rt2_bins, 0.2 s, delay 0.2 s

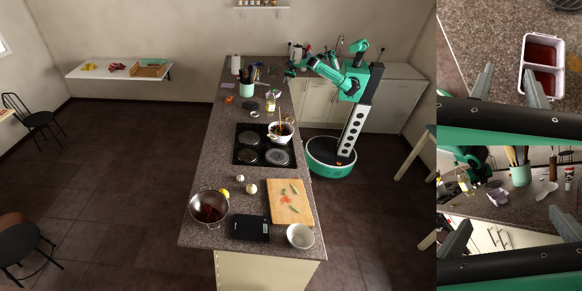R 399 -419 276, 72 68 -14, 68 -73 -5, 110. L 649 45 172, 23 65 -72, 94 -35 -1, 42. Base. Camera 496 2432 1305, 28 -71 -65, -94 -34 -3

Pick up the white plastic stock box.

0 128 128 128 128 128 128 0 130 128 127 128 128 129 158 128 128 128
